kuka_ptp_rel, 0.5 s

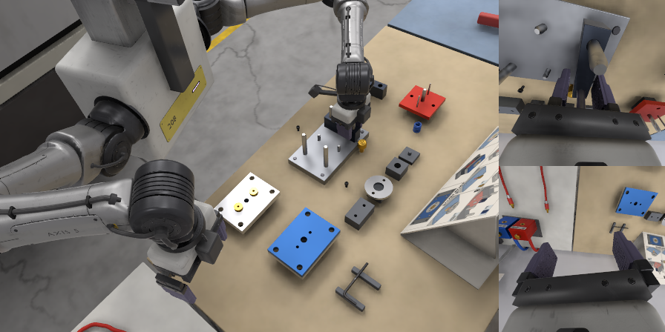R joints -5 125 20 109 127 -90 27, 388 -409 370, 0 0 -100, 0 100 0, 94. L joints 85 43 -96 115 82 -83 55, 457 167 55, 0 0 -100, 32 95 0, 38. Torso joints 304. Base. Camera 650 -594 967, -35 49 -80, 90 40 -15

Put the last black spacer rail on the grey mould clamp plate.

L: PTP_REL {A1 2.41, A2 0.44, A3 1.87, A4 0.82, A5 3.06, A6 -2.43, A7 -0.03}
L: GRIP(35.7)
